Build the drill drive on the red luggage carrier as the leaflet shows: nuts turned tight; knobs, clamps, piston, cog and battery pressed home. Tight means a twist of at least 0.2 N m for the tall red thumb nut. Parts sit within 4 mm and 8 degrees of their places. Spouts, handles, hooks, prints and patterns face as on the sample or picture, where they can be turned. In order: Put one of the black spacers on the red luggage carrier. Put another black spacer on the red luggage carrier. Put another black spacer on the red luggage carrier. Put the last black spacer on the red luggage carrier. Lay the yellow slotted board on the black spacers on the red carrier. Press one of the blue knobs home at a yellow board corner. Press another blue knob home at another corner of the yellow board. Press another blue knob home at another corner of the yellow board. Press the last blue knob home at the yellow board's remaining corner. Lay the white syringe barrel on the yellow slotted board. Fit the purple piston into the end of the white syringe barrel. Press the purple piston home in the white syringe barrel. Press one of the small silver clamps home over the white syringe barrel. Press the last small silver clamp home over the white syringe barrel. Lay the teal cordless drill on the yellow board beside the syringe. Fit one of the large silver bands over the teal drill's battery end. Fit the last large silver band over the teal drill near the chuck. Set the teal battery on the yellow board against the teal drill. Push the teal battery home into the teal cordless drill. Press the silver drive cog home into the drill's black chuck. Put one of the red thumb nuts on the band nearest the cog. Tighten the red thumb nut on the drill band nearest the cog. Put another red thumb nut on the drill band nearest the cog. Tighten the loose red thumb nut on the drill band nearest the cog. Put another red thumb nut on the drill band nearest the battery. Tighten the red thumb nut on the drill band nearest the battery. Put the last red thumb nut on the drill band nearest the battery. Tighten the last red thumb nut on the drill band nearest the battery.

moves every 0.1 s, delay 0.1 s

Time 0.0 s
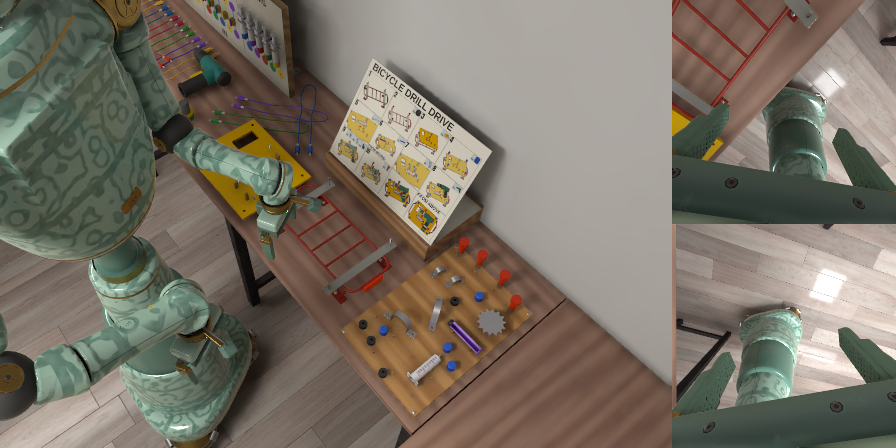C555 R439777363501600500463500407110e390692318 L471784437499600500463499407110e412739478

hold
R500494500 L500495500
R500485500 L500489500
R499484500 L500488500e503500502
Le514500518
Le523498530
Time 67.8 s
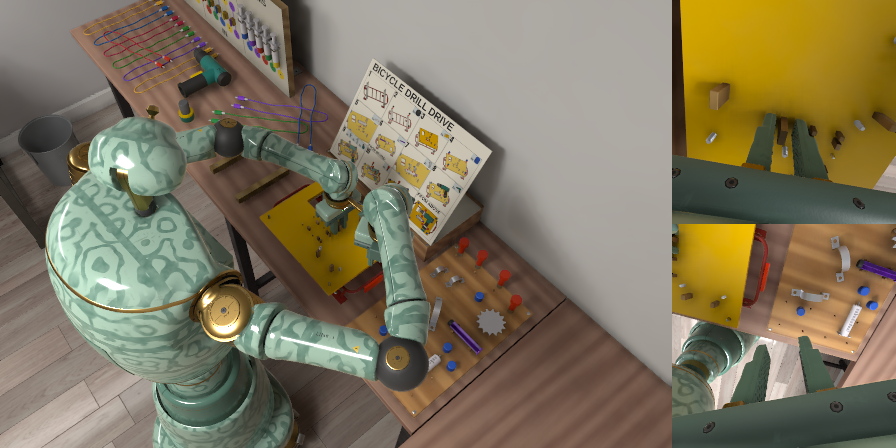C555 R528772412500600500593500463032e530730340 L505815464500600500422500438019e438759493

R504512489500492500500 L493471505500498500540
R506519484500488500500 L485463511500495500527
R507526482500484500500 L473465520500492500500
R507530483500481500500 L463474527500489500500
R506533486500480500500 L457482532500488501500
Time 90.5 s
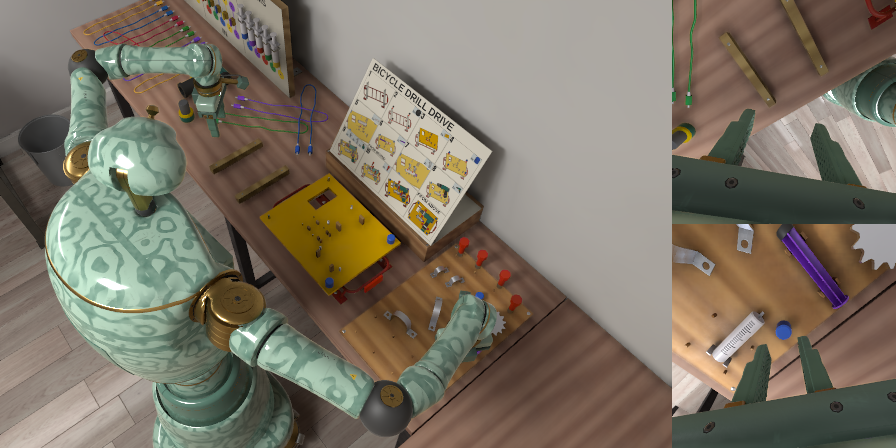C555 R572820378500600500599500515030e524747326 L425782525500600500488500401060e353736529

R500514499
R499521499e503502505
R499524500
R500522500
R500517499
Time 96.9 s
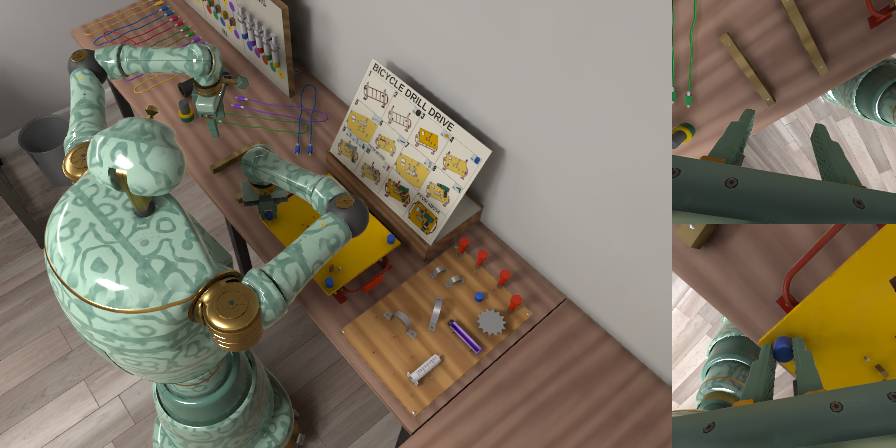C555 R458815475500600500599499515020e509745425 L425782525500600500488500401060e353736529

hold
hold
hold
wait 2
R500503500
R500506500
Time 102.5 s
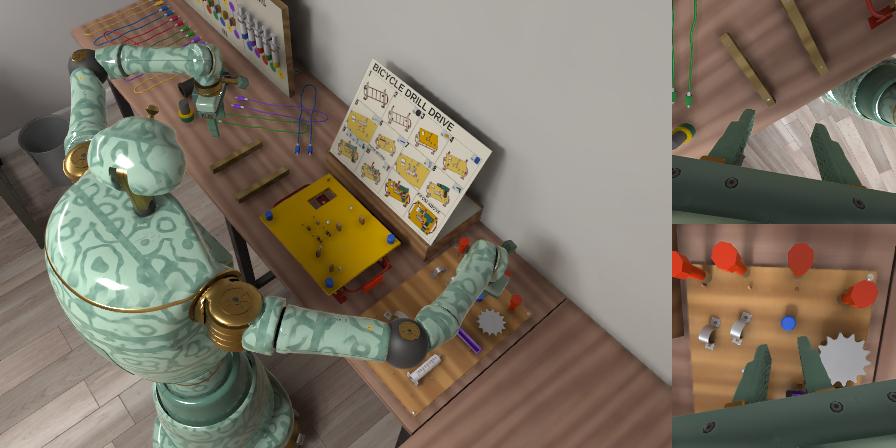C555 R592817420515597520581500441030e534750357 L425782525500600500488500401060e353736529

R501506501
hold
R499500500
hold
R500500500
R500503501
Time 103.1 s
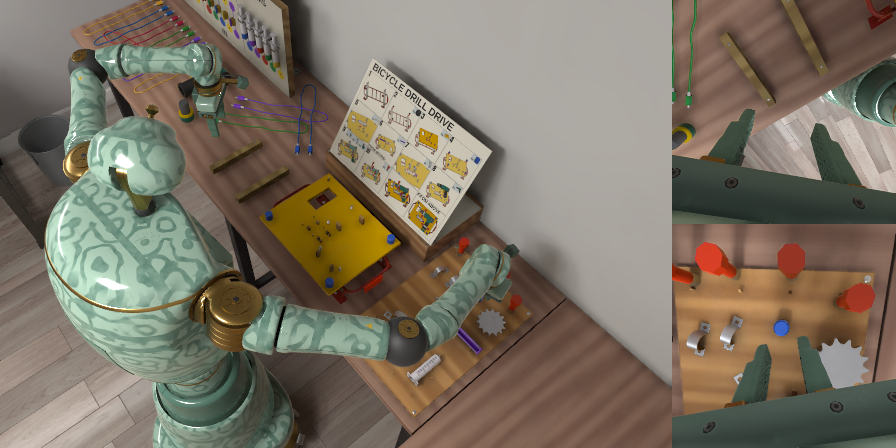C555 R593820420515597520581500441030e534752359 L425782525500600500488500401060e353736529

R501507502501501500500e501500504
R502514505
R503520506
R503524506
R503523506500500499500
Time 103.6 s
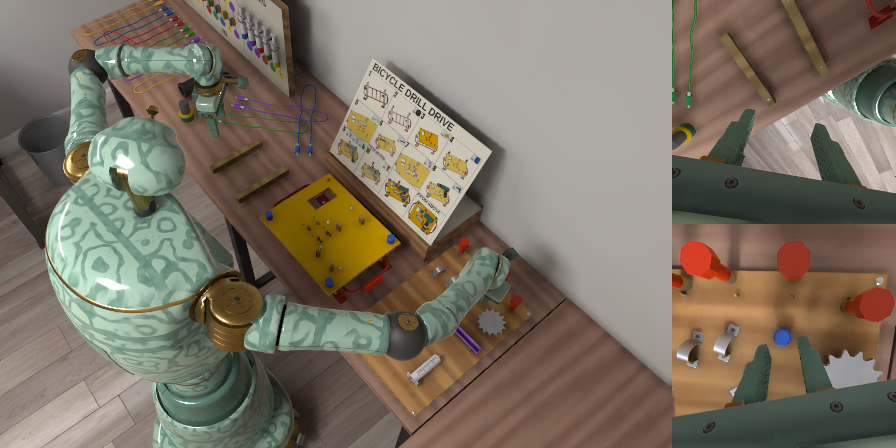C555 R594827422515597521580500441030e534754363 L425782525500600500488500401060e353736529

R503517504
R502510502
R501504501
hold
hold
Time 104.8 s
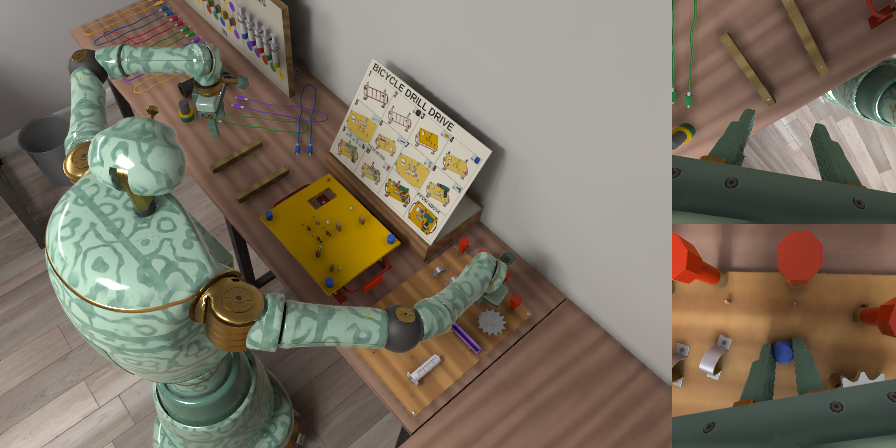C555 R595834424516596521580500441020e533759368 L425782525500600500488500401060e353736529

R500480500
R498465501
R495454503
R487451510
R477458519e501477492
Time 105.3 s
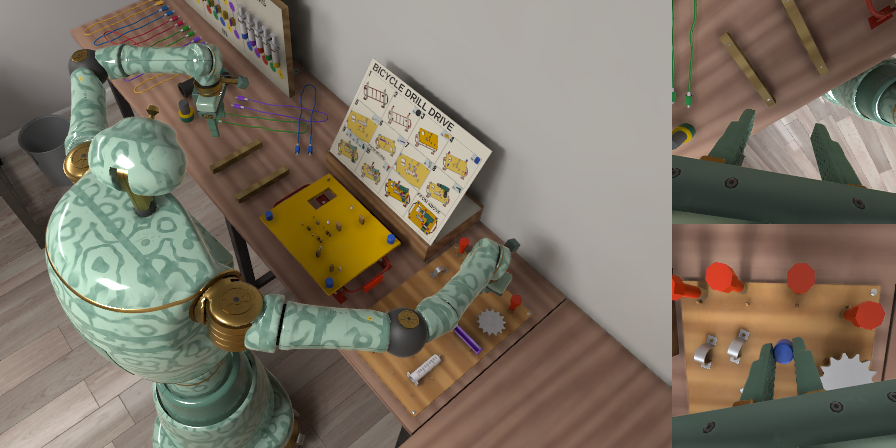C555 R594818425516596521580499440020e535752364 L425782525500600500488500401060e353736529

R467471527e501482498
R461484533e501489505
R458493536
R457496537
R457497536
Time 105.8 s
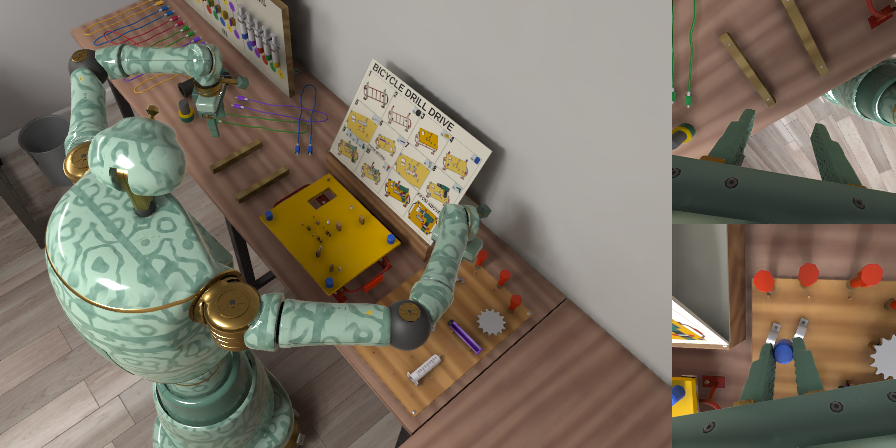C555 R575807441517596521580499440020e535745364 L425782525500600500488500401060e353736529

R457498535
R457498536
R457498536
R457497536e496493531
R457497536
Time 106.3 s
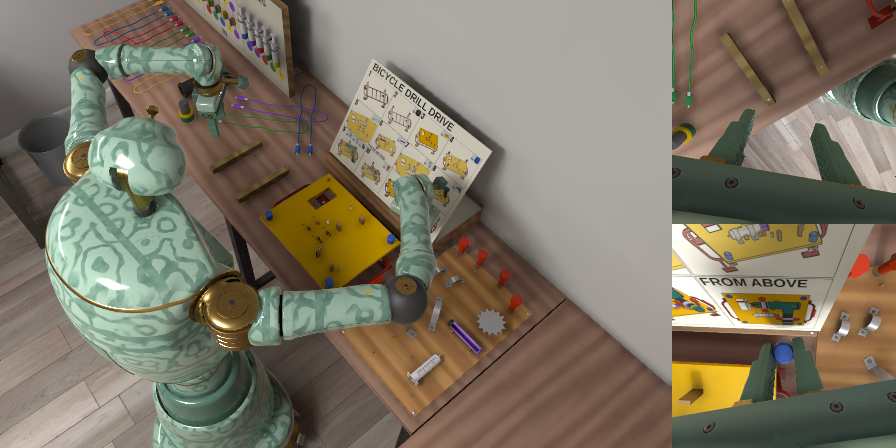C555 R552806461516596521580499440020e535743376 L425782525500600500488500401060e353736529

R458497535
R458498535
R458497536
R458497536
R458497536
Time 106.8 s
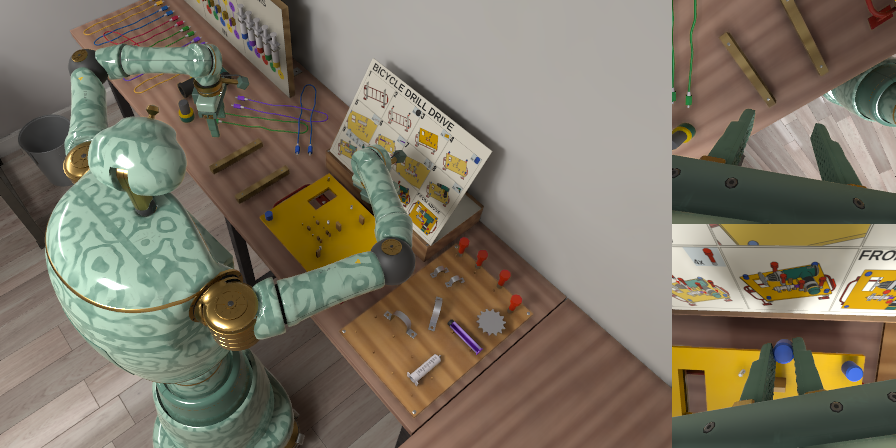C555 R530805480516596521580499440020e530741395 L425782525500600500488500401060e353736529

R458498535
R458498535
R458499536
R459504534
R463510531
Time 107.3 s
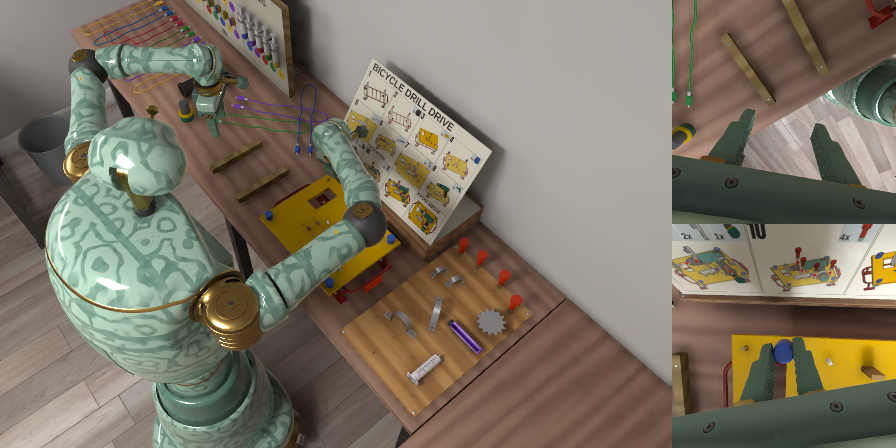C555 R507804500516597521580499440020e517741417 L425782525500600500488500401060e353736529

R476514520
R490516508e489507509
R499511501
hold
hold
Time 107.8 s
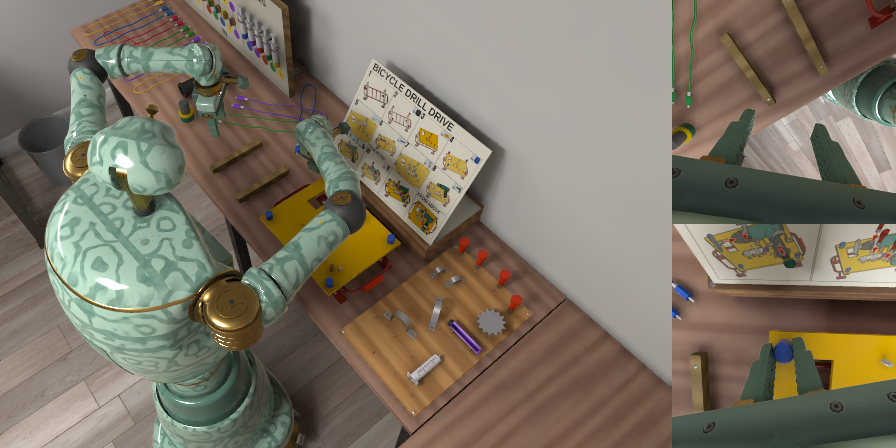C555 R498811507516596521580500441020e507744426 L425782525500600500488500401060e353736529

hold
hold
R499501499
R499503499499500501500
R499504499
R500504499500500500500
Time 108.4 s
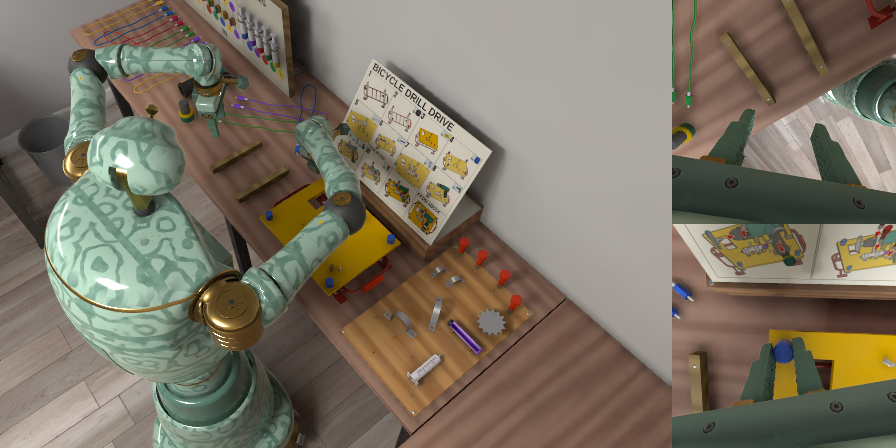C555 R498811507516597521580500441020e507745427 L425782525500600500488500401060e353736529

R500505499
R500505499
R500505500
R500505500
R499505499
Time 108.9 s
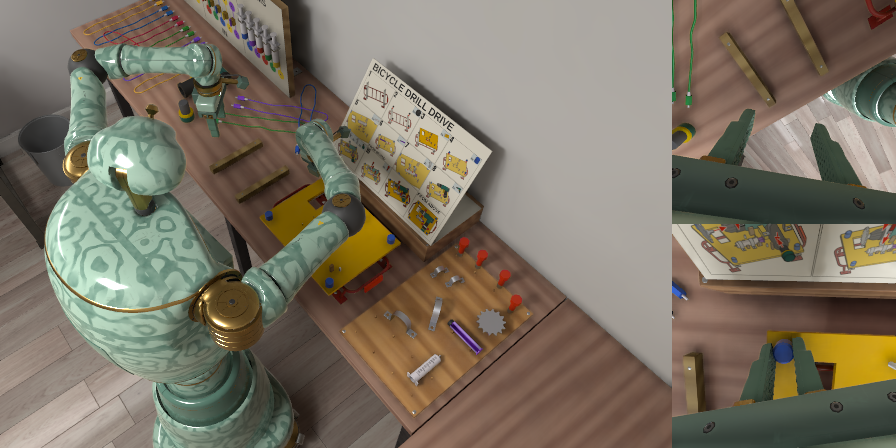C555 R498814507516597520580500441020e507747427 L425782525500600500488500401060e353736529

R499504499
hold
hold
R500506499
R500509499
R500511499
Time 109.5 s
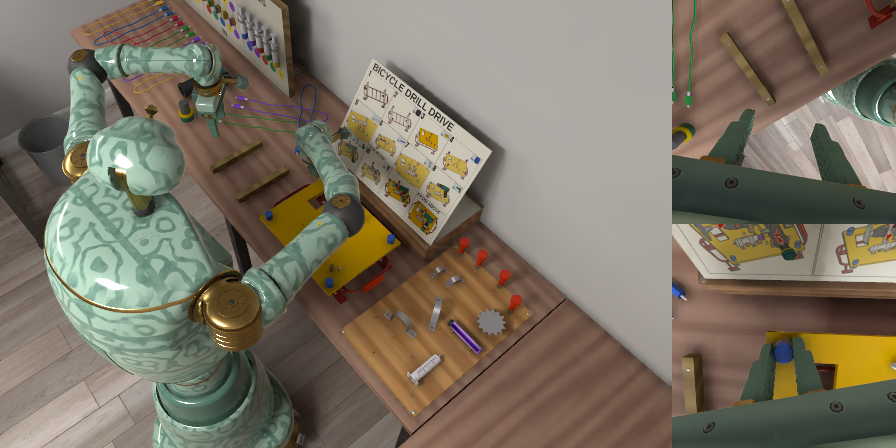C555 R498815507516596521580500441020e507747427 L425782525500600500488500401060e353736529

R500512500
hold
hold
R500505499
R500499499
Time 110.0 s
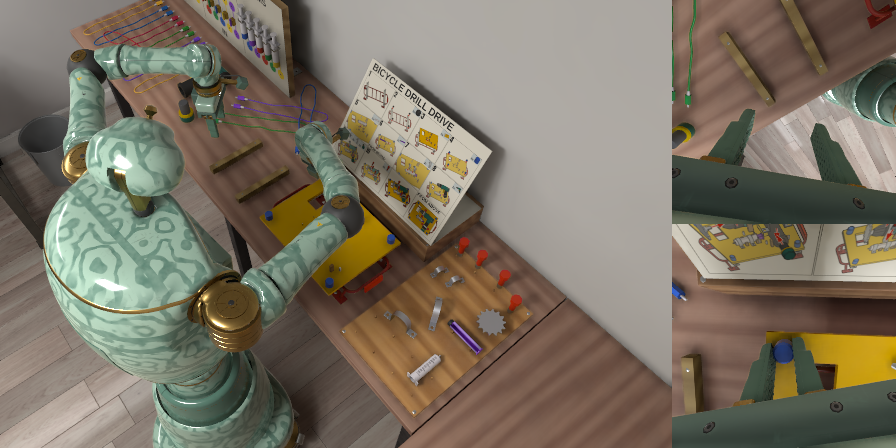C555 R498815507516596521580500440020e507747427 L425782524500600500488500401060e353736529

R500498499
R500497500
hold
hold
R500498500500500500511
R500499500
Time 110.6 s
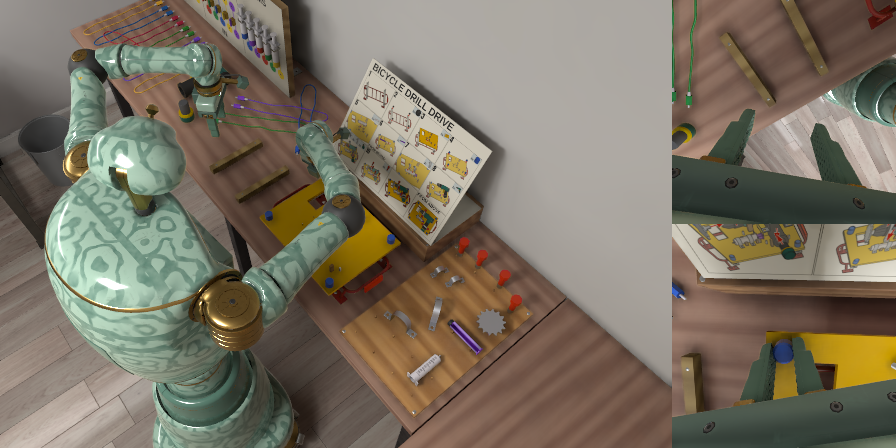C555 R498815507516597520580500441020e507747427 L425782525500600500488500401060e353736529

hold
hold
hold
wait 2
R499500499
hold
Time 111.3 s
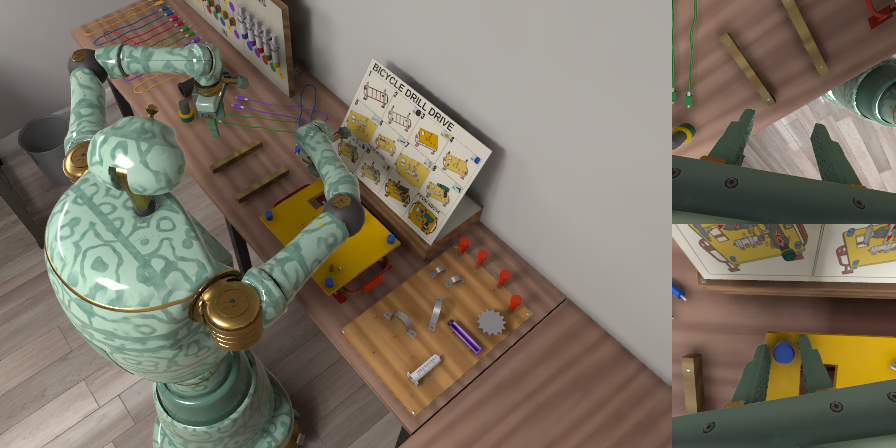C555 R498815507516597520580500441031e507747427 L425782525500600500488500401060e353736529

hold
hold
R500491499
R502482496
R509476482500501501500
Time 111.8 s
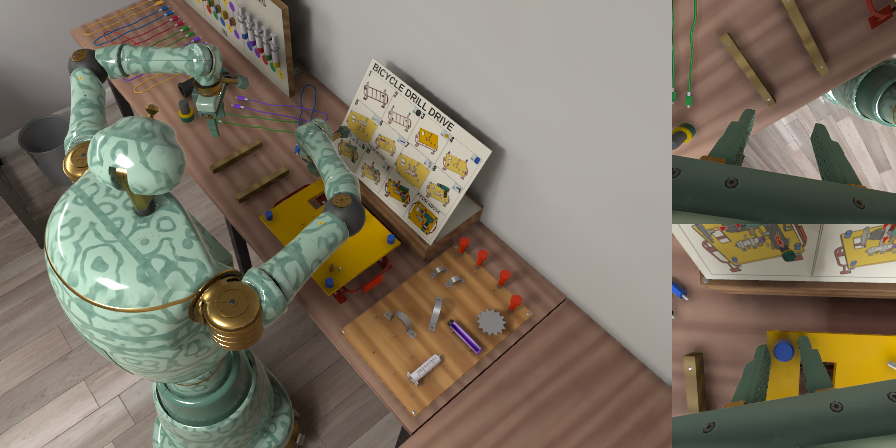C555 R498814507516597520580500441031e507747426 L425782525500600500488500401060e353736529

R516476467499502502500
R522484457498502502500
R524494452498502502500
R525500449497503503500
R525503449497503503500
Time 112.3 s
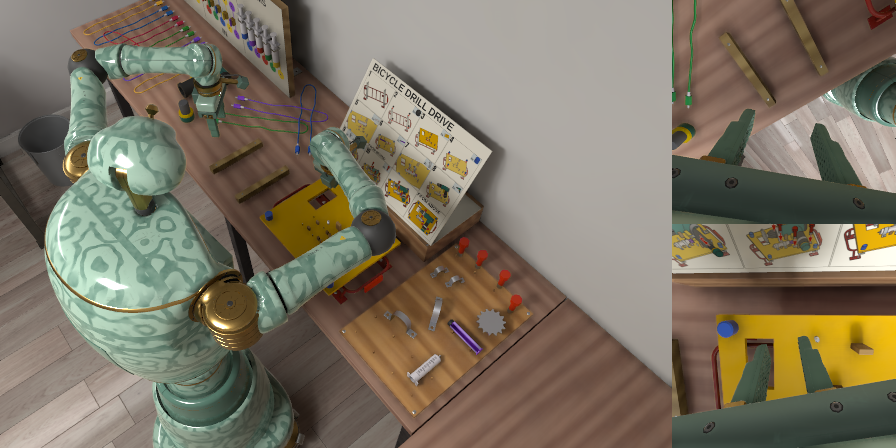C555 R508805487513597519578501438031e521739411 L425782525500600500488500401060e353736529

R526503448497503502500
R525503448497503502500
R525502448497503503500e515496453
R525502449497503503500
R525503449497503502500
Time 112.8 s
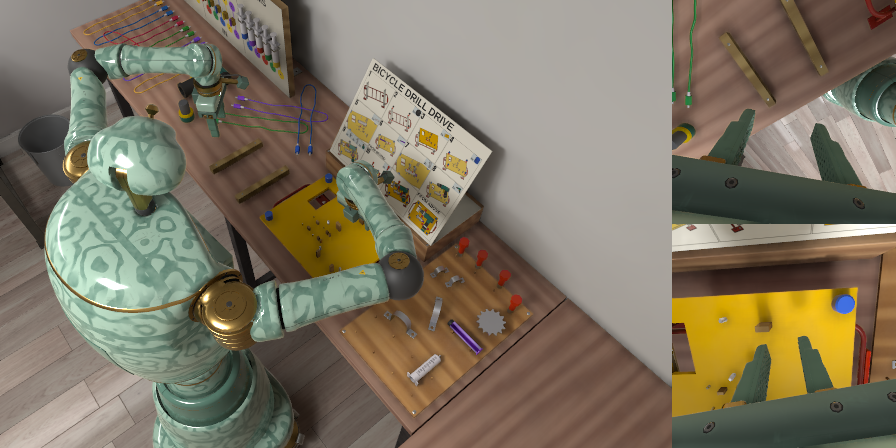C555 R522806460510599514575502434031e533738386 L425782525500600500488500401060e353736529

R525503449497503502500
R526502448497503502500
R526502449497503502500
R526503449497503502500
R525503450497503502500
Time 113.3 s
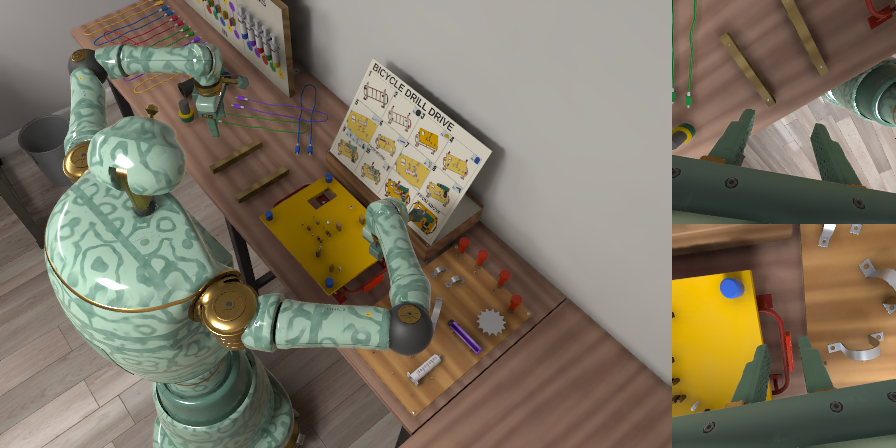C555 R536807433507599509571502430031e535739359 L425782525500600500488500401060e353736529

R525502450497503502500
R525502449497503502500
R524502450497503502500
R525502451497503502500
R525503450497503502500
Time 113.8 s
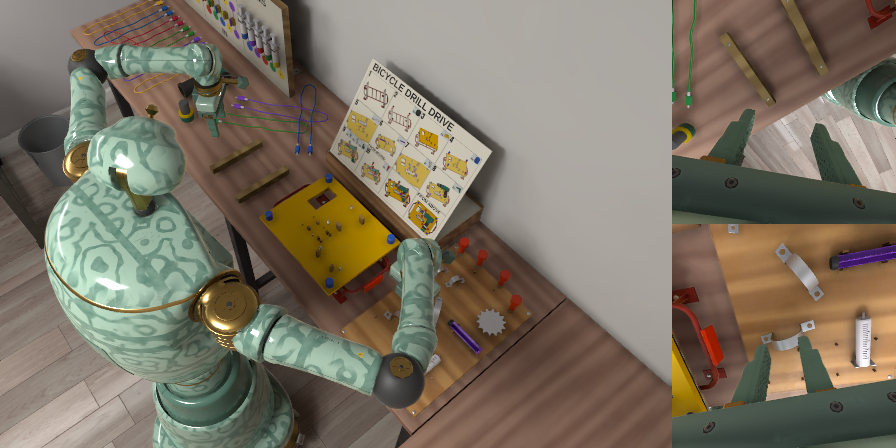C555 R549809406503600504567501426031e529741336 L425782525500600500488500401060e353736529

R524505451497503502500
R523513454497503501500
R520520461498502501500
R512523475
R505520489499501500500
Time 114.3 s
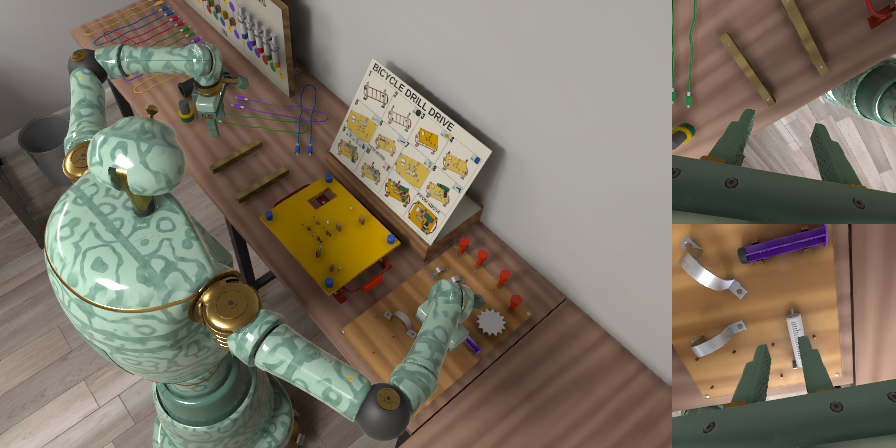C555 R561815382500600500564501423031e523742324 L425782525500600500488500401060e353736529

R501511498
hold
hold
hold
R500503500
R500508499
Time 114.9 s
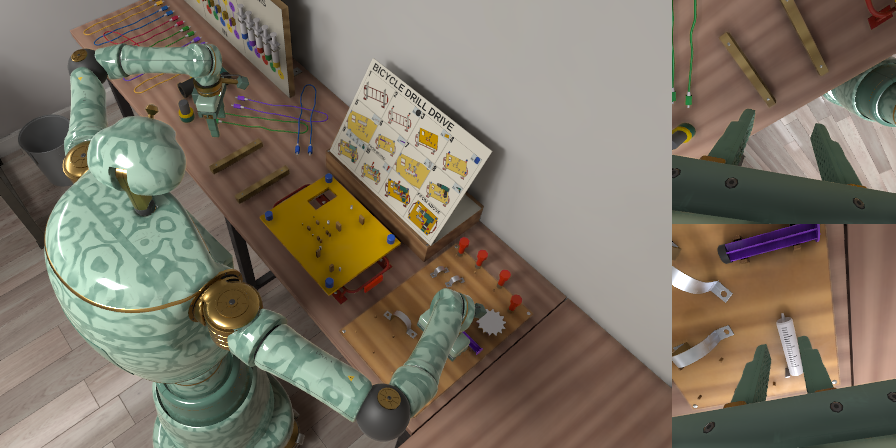C555 R562820381500600500563500422031e523743324 L425782525500600500488500401060e353736529

R499515498
R499521497
R500524497500500499500
R500523498
R500517499
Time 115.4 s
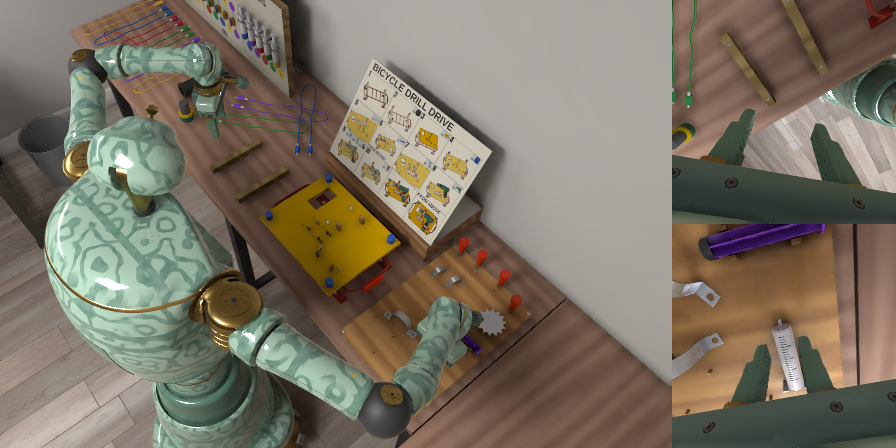C555 R562827380500600499563500422031e523745325 L425782525500600500488500401060e353736529

R500510500
R500504500
hold
hold
R499500500501500500487
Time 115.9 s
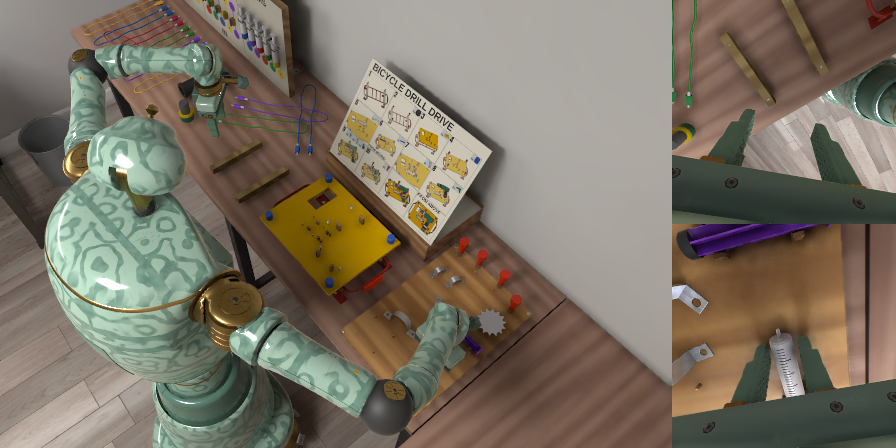C555 R562834380501600500563499422031e524747327 L425782525500600500488500401060e353736529

hold
R499500499500500500500
hold
R500500500500500500496
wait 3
R500494500
R500487500
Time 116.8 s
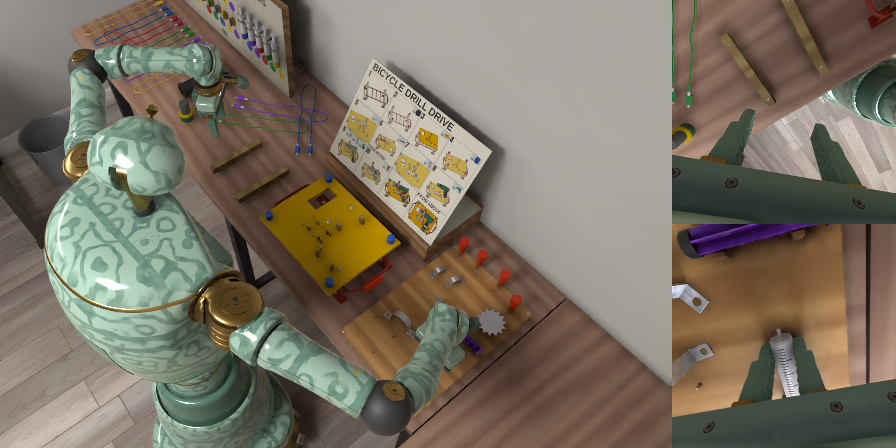C555 R562834380501600500563500422021e524747327 L425782525500600500488500401060e353736529

R498475501500499500500
R496466504500496500500
R489461512500489500500
R482461521499483500500
R474470531499481501500e507492509
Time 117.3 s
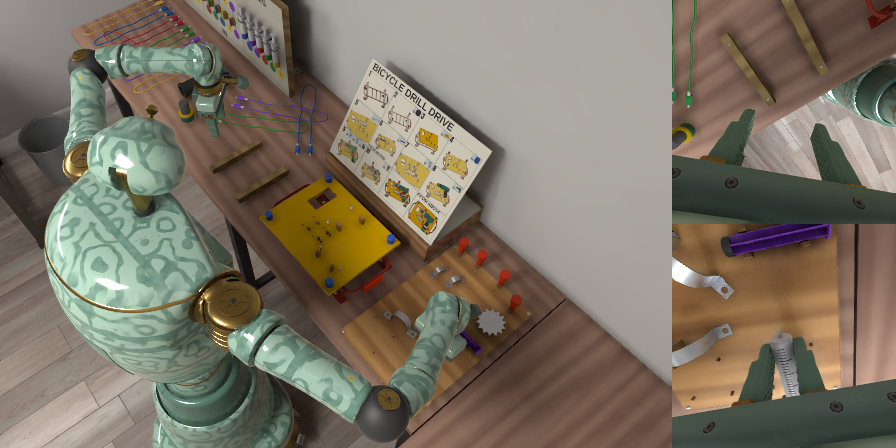C555 R560820383501600501569500427021e522744323 L425782525500600500488500401060e353736529

R468481538500481501500
R466489540500481500500
R465494541500480500500
R464496541500480501500
R465496540500481501500
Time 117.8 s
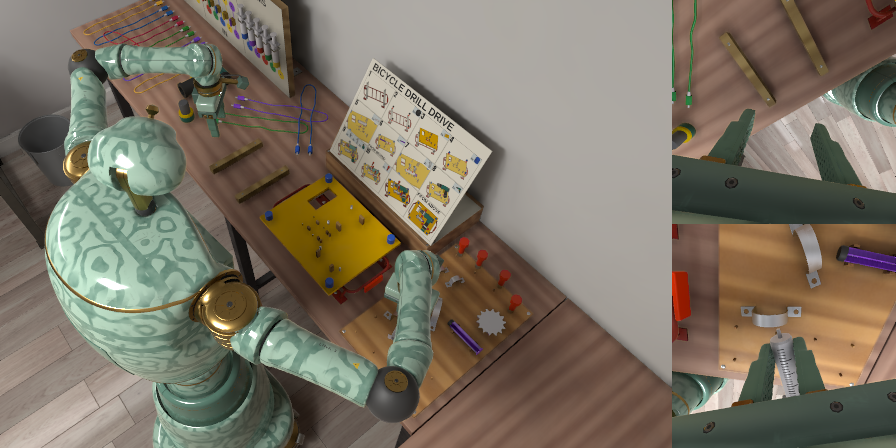C555 R543810402501600500590499457021e527741332 L425782525500600500488500401060e353736529

R465495541500480500500e513496537
R465495541501480500500e512494541
R465495541501481501500
R465495541500481501500
R466494541500481500500
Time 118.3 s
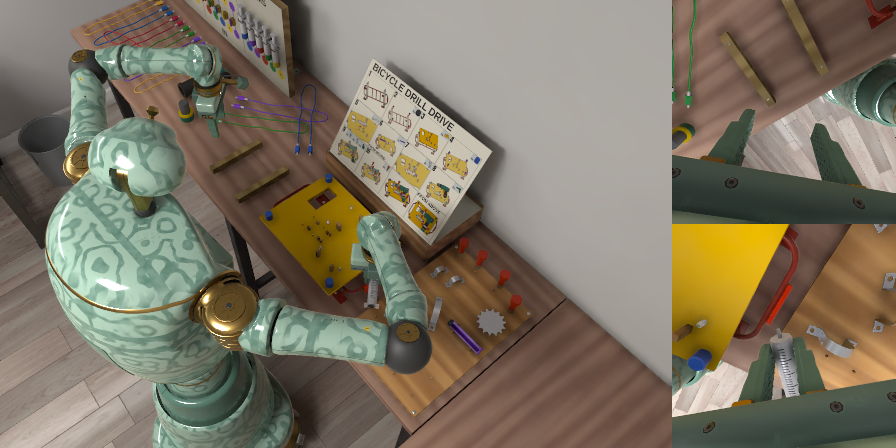C555 R524808424501600500600499492021e534739354 L425782525500600500488500401060e353736529

R465495540500481500500
R464495540500481500500
R465495541501480501500
R466495541501480501500
R466495540501481500500
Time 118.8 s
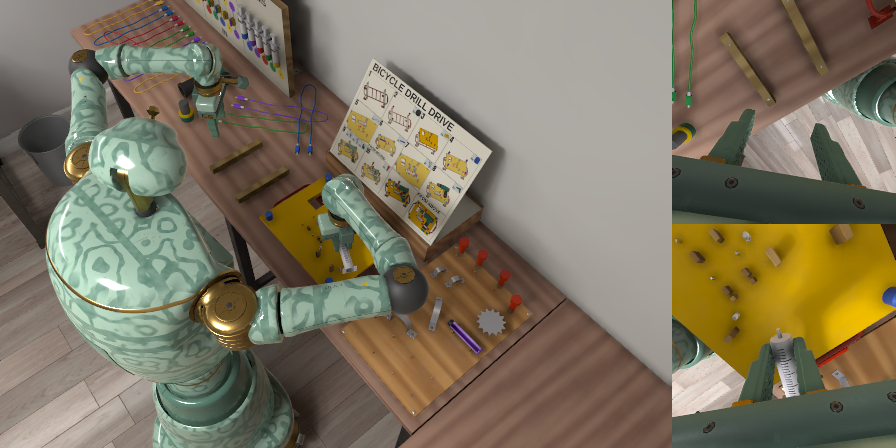C555 R506805446501600499596499528021e534738381 L425782525500600500488500401060e353736529

R465496541501481500500
R466499540500482500500
R471505534500485500500
R478512526501489500500
R488514515501494500500
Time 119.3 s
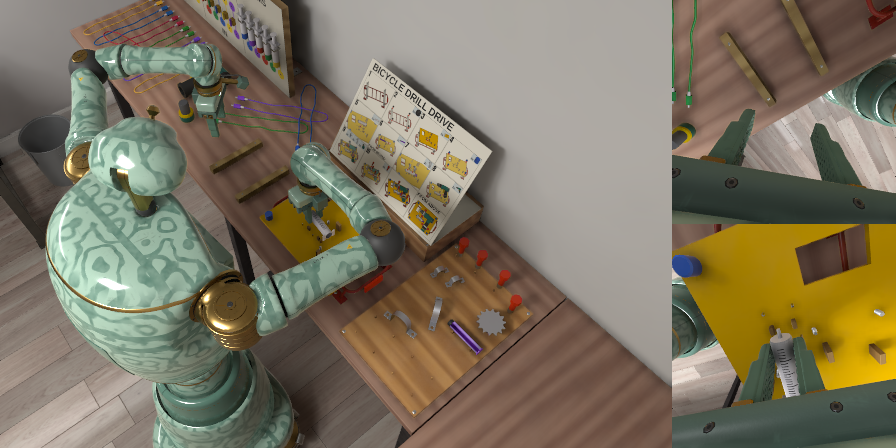C555 R488805468501600499581500558021e525739407 L425782525500600500488500401060e353736529

R496513505501498500500
R501507500
hold
hold
hold
